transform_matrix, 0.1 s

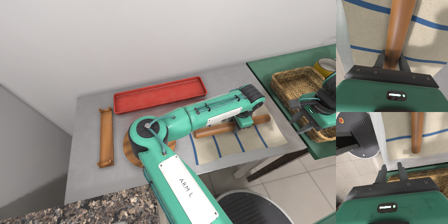R 369 -173 938, 0 0 -100, 99 -17 0, 32. L 500 -34 817, 0 0 -100, 99 -16 0, 38. Camera 274 323 1477, 53 -15 -84, -37 -93 -7
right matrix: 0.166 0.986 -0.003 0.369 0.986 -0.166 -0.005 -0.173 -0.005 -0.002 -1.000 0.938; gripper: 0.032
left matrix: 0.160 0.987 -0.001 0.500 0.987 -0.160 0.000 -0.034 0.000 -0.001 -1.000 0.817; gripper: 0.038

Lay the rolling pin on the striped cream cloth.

right matrix: 0.166 0.986 -0.003 0.369 0.986 -0.166 -0.006 -0.173 -0.007 -0.002 -1.000 0.938
left matrix: 0.159 0.987 0.000 0.500 0.987 -0.159 -0.001 -0.034 -0.001 0.000 -1.000 0.817; gripper: 0.060
